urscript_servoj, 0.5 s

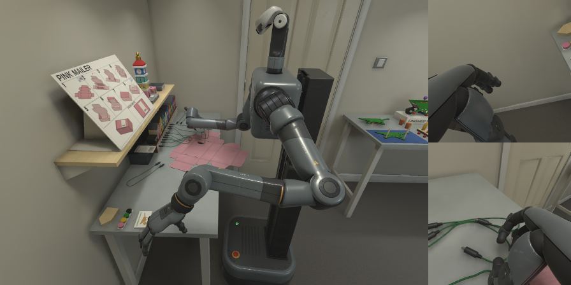R joints 9 11 3 81 -31 -99 145, 482 -478 43, 34 -32 -88, -76 -65 -6, 12, tips 17 27 107, 26 66 109, 6 44 75, -13 40 66. L joints -36 50 23 127 35 -65 37, 385 524 174, 0 0 -100, -88 -47 0, 96, tips 17 13 122, 29 -106 123, 6 -107 125, -18 -107 121. Torso joints 735. Base. Camera 187 903 743, 11 -85 -51, -99 -12 0
servoj([0.1569, 0.1836, 0.0483, 1.4054, -0.5462, -1.7350, 2.5244]) # right
rq_move(224) # right
set_thumb([0.017, 0.027, 0.107]) # right
set_index([0.026, 0.066, 0.109]) # right
set_middle([0.006, 0.044, 0.075]) # right
set_ring([-0.013, 0.040, 0.066]) # right
servoj([-0.6289, 0.8650, 0.3983, 2.2214, 0.6087, -1.1312, 0.6475]) # left
rq_move(0) # left
set_thumb([0.017, 0.013, 0.122]) # left
set_index([0.029, -0.106, 0.123]) # left
set_middle([0.006, -0.107, 0.125]) # left
set_ring([-0.018, -0.107, 0.121]) # left
set_torso([0.735])
set_base([0.000, 0.000, 0.0000])

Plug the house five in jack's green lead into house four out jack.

servoj([0.1626, 0.1844, 0.0507, 1.3822, -0.5438, -1.7221, 2.5337]) # right
set_thumb([0.017, 0.026, 0.107]) # right
set_index([0.026, 0.065, 0.109]) # right
set_ring([-0.013, 0.040, 0.067]) # right
